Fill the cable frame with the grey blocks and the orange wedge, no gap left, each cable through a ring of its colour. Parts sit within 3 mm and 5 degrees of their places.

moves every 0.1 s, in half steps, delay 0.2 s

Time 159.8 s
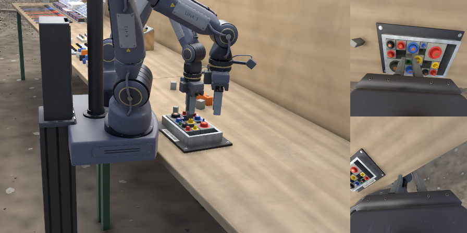C521 R535616568500600500497500400033e466522554 L520652662500600500543500410018e486530693

L498508500502500500510
L496506501502500500505
hold
L498500500
hold
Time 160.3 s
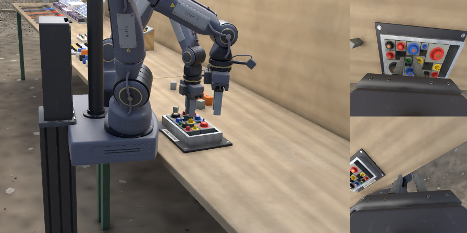C521 R535616568500600500497500400033e466522554 L520655662500600501543501410028e488531692

hold
hold
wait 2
L498488508
L500478518500496500524
L506476540498492500500
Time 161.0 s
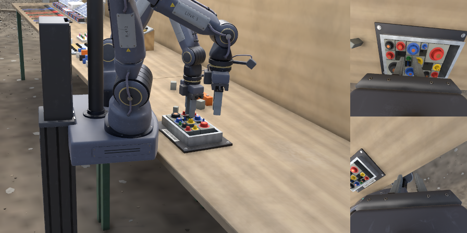C521 R535616568500600500497500400033e466522554 L520655662500600501543501410023e488531692

L513480562498488500500
L517488583500486500500
L519492600502484500500
L522496606500482500500
L522498606500482498500
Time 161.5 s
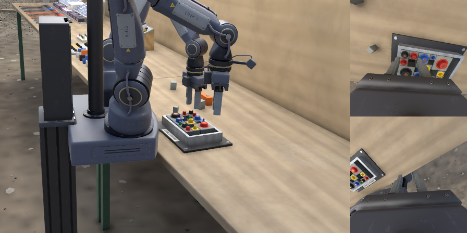C521 R535616568500600500497500400033e466522554 L524650678500600500551500414047e482530700

L521498604502482498500
L521498604502482500500
L521500604500484500500
L521504602500484500500
L519512591500484500500
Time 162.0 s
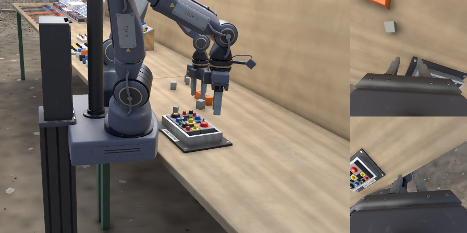C521 R535616568500600500497500400033e466522554 L531650710500600500566500425047e478533713

L516520576500486500500
L510526553502492498500
L507528536502494498500
L503522515e511518514
L499514504
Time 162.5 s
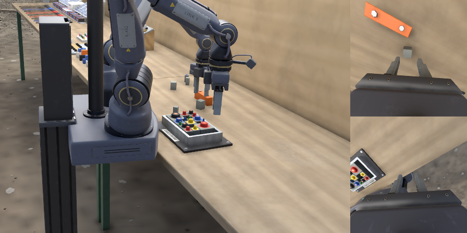C521 R535616568500600500497500400033e466522554 L534655728500600500573500432047e481538719

L498506500
hold
hold
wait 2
L498518500
L498534500500498500476
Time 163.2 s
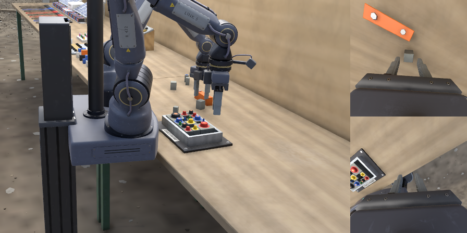C521 R535616568500600500497500400033e466522554 L535658729500600500574500433047e483541721

L498528500
hold
hold
L498498500500500500486
hold
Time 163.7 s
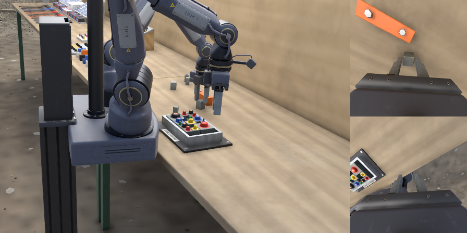C521 R535616568500600500497500400033e466522554 L535663729500600500575500433031e486543722

L498496500500500500490
L498484498500500498490
L498468498
L496448497500502500500
L495432493498506502500
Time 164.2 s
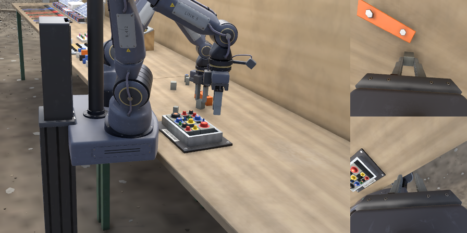C521 R535616568500600500497500400033e466522554 L535662729500600500575500433028e485542721

L492428470500510500500
L484434446500514500500
L478454422500516500500
L474476411500518500500
L473492407500516500500
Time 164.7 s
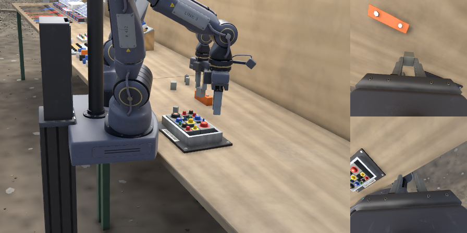C521 R535616568500600500497500400033e466522554 L532644721500600500569500427028e473532715

L474498405500516502500
L473498407500516502500
L473498407498516500500
L472498405498516500500
L473500407500516500500
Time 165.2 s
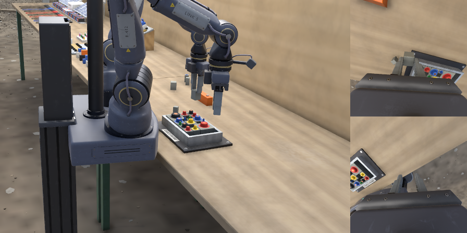C521 R535616568500600500497500400033e466522554 L526642695500600500556501417028e472528708

L474502415500516500500
L477504428498514500500
L482506444498508500500
L487510461500504500500
L494512478
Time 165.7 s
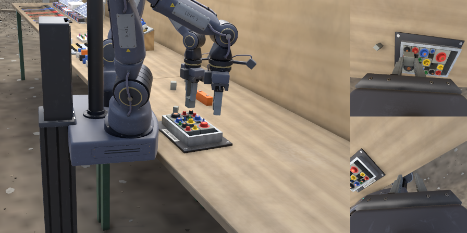C521 R535616568500600500497500400033e466522554 L520643674500600500545500411028e474527702

L497512493
hold
L498502502
hold
hold
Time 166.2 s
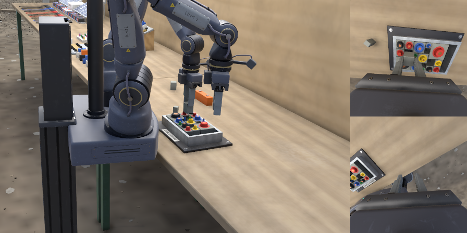C521 R535616568500600500497500400033e466522554 L519646668500600500543500410028e478527699

hold
L498500500
L498504500
L498506502
L496508501
L496510501
L498510500
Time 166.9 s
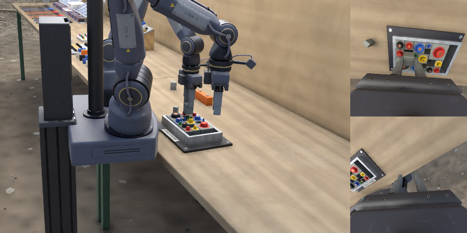C521 R535616568500600500497500400033e466522554 L519647668500600500543500410028e479528698

L498508500
L498508500
L498510502
L498510502
L498508500e511506506
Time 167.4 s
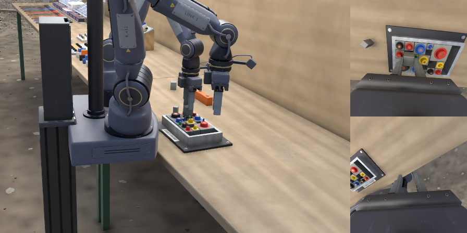C521 R535616568500600500497500400033e466522554 L519650668500600500543500410028e482529697

L498508500e509506504
L498508502
L496508499
L498510500
L498510500
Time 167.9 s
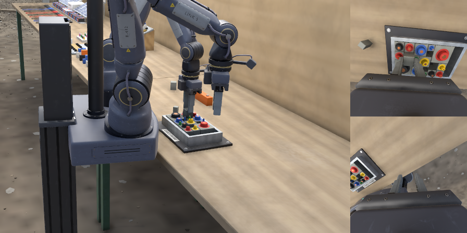C521 R535616568500600500497500400033e466522554 L519653668500600500543500410028e484530697

L498506500500500500510
L498504502500500500506
hold
hold
hold
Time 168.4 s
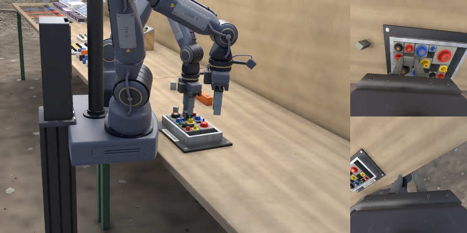C521 R535616568500600500497500400033e466522554 L519655668500600500543500410032e486531697

hold
hold
hold
L497488507500502500500
L497478518500502500513
L492476539500504500500
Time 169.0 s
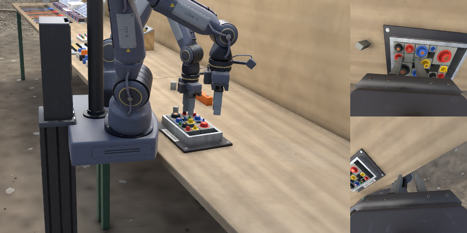C521 R535616568500600500497500400033e466522554 L519655668500600500543500410034e486531697

L490480563500506500500
L489486588500508500500
L488492602500510500500
L487496610500510500500
L485498611500510500500
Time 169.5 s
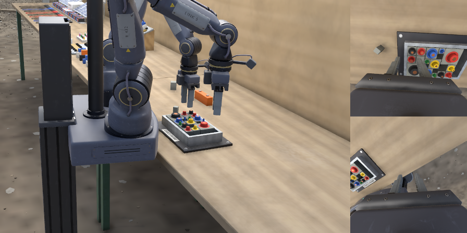C521 R535616568500600500497500400033e466522554 L517650685500600500538500407047e474529708

L485500607500510500500
L487498610502510500500
L487498610502510500500
L487498608500512498500
L485500607500512498500
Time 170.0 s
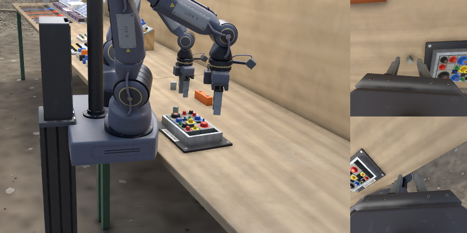C521 R535616568500600500497500400033e466522554 L513649715499600500529500404047e464530717

L486500605502510500500
L487500608502510500500
L488498606502510500500
L488498606500510500500
L488498606500510500500
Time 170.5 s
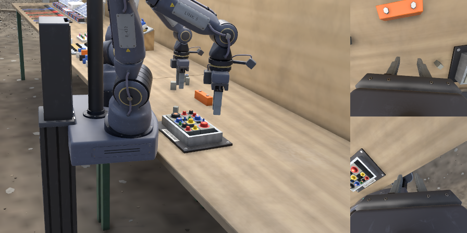C521 R535616568500600500497500400033e466522554 L510650741500600500520500402047e461533724

L488498606502510500500
L486500605502510500500
L486502605500510500500e498540544
L486502605500510498500
L488510591502510498500
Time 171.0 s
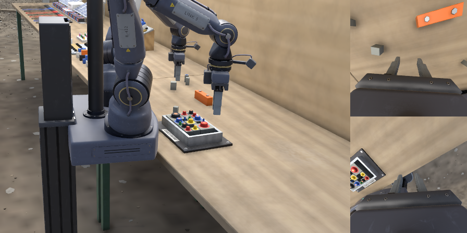C521 R535616568500600500497500400033e466522554 L507650771500600499511500401047e461540733

L491518576502508500500
L493526556
L495528534
L495522515
L497514504
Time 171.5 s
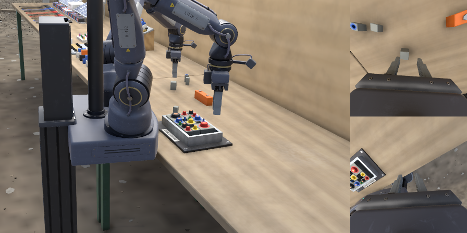C521 R535616568500600500497500400033e466522554 L505655795500600499504499400047e463554745

L498506500
hold
hold
hold
hold
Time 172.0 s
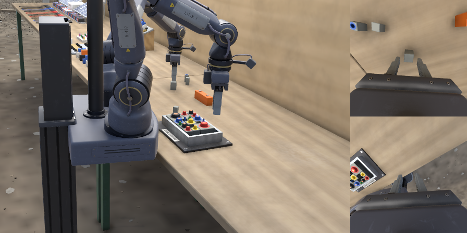C521 R535616568500600500497500400033e466522554 L504658797500600500504500400047e463556746

hold
L501496496
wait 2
L498498498
hold
L498502498
L498518498500502498500
L496532499500504498476
L496526499
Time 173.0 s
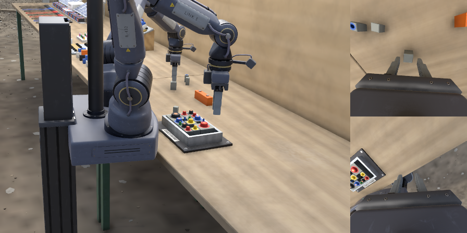C521 R535616568500600500497500400033e466522554 L504658796500600500503500400047e463556746

L498508500
hold
L498498498500500500488
hold
L498496498500500500490
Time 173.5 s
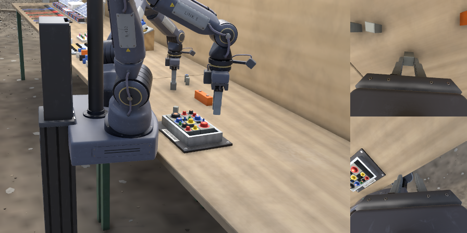C521 R535616568500600500497500400033e466522554 L504663796501600500502500400028e463558748

L498482498
L498464498
L501442496500498500500
L500428488
L504424460502494500500
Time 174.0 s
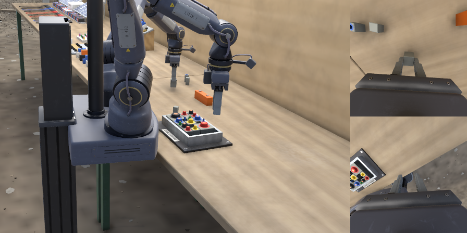C521 R535616568500600500497500400033e466522554 L504658796500600500502500400028e463556746

L506432428500492500500
L508456406500492500500
L510480396500492500500
L510494394498492500500
L511498392498492500500
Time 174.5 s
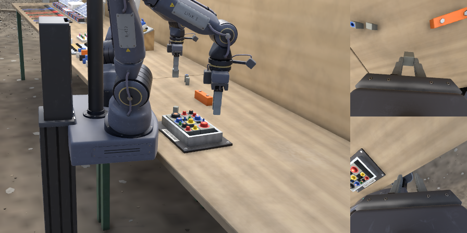C521 R535616568500600500497500400033e466522554 L506642777500600501509501400028e458539733

L509498392500492500500
L508498394500492500500
L508498394498490500500
L511498392498490500500
L511498392500492500500
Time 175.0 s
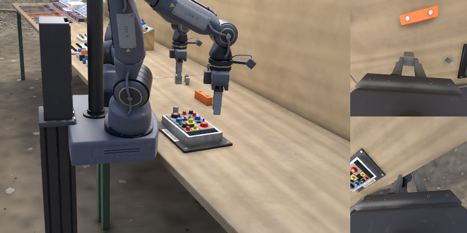C521 R535616568500600500497500400033e466522554 L509642751501600501516501401028e457532724

L511498392500492502500
L510500394498492500500
L511500392498492500500
L509498392498490500500
L509498392500490500500e519498487
